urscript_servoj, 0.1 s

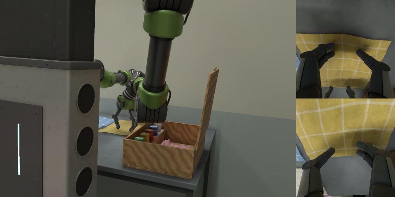R joints -28 20 86 34 -85 120, 555 90 835, 0 0 -100, 2 -100 0, 53, tips 0 -36 146, 12 35 147, -12 35 146. L joints -6 44 46 39 -85 95, 733 85 825, -2 1 -100, 1 -100 -1, 54, tips 0 36 145, 12 -35 147, -12 -35 147. Torso joints 610. Base. Camera -559 -438 1200, 92 35 -18, 36 -93 5
servoj([-0.4955, 0.3532, 1.4946, 0.5968, -1.4752, 2.0920]) # right
rq_move(147) # right
set_thumb([0.000, -0.036, 0.146]) # right
set_index([0.012, 0.035, 0.147]) # right
set_middle([-0.012, 0.035, 0.146]) # right
servoj([-0.1070, 0.7634, 0.7978, 0.6861, -1.4772, 1.6504]) # left
rq_move(146) # left
set_thumb([0.000, 0.036, 0.145]) # left
set_index([0.012, -0.035, 0.147]) # left
set_middle([-0.012, -0.035, 0.147]) # left
set_torso([0.610])
set_base([0.000, 0.000, 0.0000])

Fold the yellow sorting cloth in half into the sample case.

servoj([-0.4957, 0.3492, 1.4898, 0.5964, -1.4656, 2.0917]) # right
set_index([0.012, 0.034, 0.147]) # right
set_middle([-0.012, 0.034, 0.146]) # right
servoj([-0.1059, 0.7643, 0.7942, 0.6885, -1.4731, 1.6435]) # left
set_base([0.000, 0.000, -0.0001])
